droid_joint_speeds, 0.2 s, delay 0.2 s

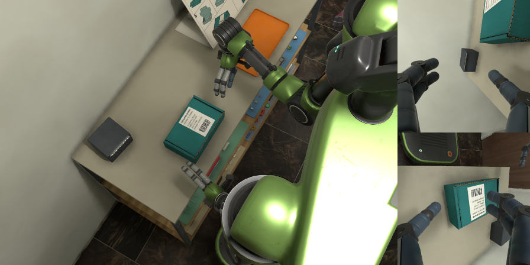R joints 14 3 95 -5 -105 -113, 430 -242 962, -19 60 -78, -2 79 61, 70, tips 0 -45 146, 12 43 147, -12 43 147. L joints -44 -38 111 -23 -42 46, 360 87 966, 95 -23 -23, -24 -1 -97, 76, tips 0 47 146, 12 -46 147, -12 -46 147. Torso joints 798. Base. Camera 83 360 2325, 23 -28 -93, -84 -54 -5

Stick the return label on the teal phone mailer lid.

[0.08, 0.02, 0.01, -0.01, -0.02, -0.09, 0.37, 0.000, 0.000, 0.000, 0.000, 0.000, 0.000, 0.000, 0.000, 0.000, 0.11, -0.03, 0.02, 0.08, 0.04, -0.15, 0.33, 0.000, 0.000, 0.000, 0.000, 0.000, 0.000, 0.000, 0.000, 0.000, 0.000, 0.000, 0.000, 0.00]
